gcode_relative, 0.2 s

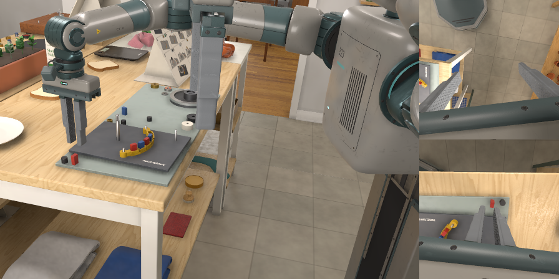R 724 -152 81, -1 0 -100, 90 -43 -1, 19. L 460 244 352, 0 0 -100, 0 100 0, 128. Base. Camera 514 784 565, -12 -88 -45, -99 9 7

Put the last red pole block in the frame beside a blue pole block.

T1 G91 G1 X2.7 Y1.4 Z-3.3 A0.0 B0.0 C-0.3 S18.7
